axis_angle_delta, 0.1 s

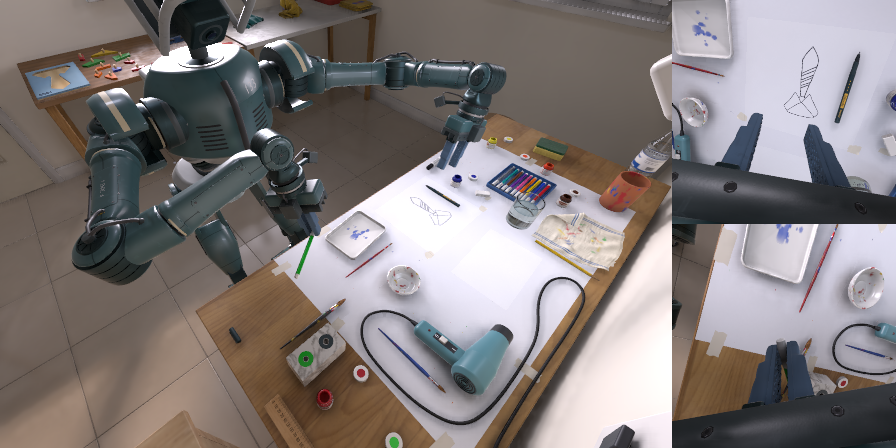R 427 -12 159, 24 17 -96, 78 55 29, 8. L 495 391 172, 2 -30 -95, 10 95 -30, 45. Base. Camera 788 -262 674, -50 44 -75, 66 75 0

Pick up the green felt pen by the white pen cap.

right position: 1.0 2.2 1.9; rotation: 0.15 -0.43 0.89 9.2; gripper: 0.0
left position: 0.7 -1.4 2.2; rotation: -0.93 -0.17 -0.32 4.0
base: 0.0 0.0 0.0
